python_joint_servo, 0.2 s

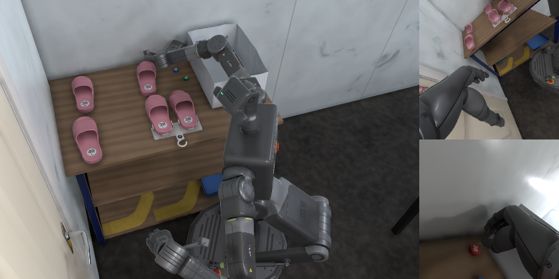R joints 107 59 -129 67 -140 94 -60, 479 -703 62, -13 -56 -82, -18 -80 58, 14, tips 15 32 125, 21 61 125, 4 61 126, -12 62 122, -28 64 109. L joints -34 67 88 115 121 -109 -37, 240 451 215, -1 2 -100, -56 83 2, 96, tips 15 11 123, 21 -105 125, 4 -104 125, -13 -105 121, -28 -103 103. Torso joints 187. Base. Camera 66 992 1487, 8 -63 -78, -98 -18 5
right.servo_j([1.875, 1.038, -2.246, 1.171, -2.442, 1.649, -1.053])
right.gripper.move(0.014)
right.move_thumb(0.015, 0.032, 0.125)
right.move_index(0.021, 0.061, 0.125)
right.move_middle(0.004, 0.061, 0.126)
right.move_ring(-0.012, 0.062, 0.122)
right.move_little(-0.028, 0.064, 0.109)
left.servo_j([-0.594, 1.174, 1.532, 2.001, 2.108, -1.904, -0.648])
left.gripper.move(0.096)
left.move_thumb(0.015, 0.011, 0.123)
left.move_index(0.021, -0.105, 0.125)
left.move_middle(0.004, -0.104, 0.125)
left.move_ring(-0.013, -0.105, 0.121)
left.move_little(-0.028, -0.103, 0.103)
torso.move(0.187)
base.move(0.000, 0.000, 0.000)

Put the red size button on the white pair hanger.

right.servo_j([1.831, 1.009, -2.242, 1.101, -2.426, 1.623, -1.043])
right.gripper.move(0.015)
right.move_thumb(0.014, 0.032, 0.124)
right.move_index(0.021, 0.061, 0.126)
right.move_little(-0.028, 0.064, 0.110)
left.move_middle(0.004, -0.105, 0.125)
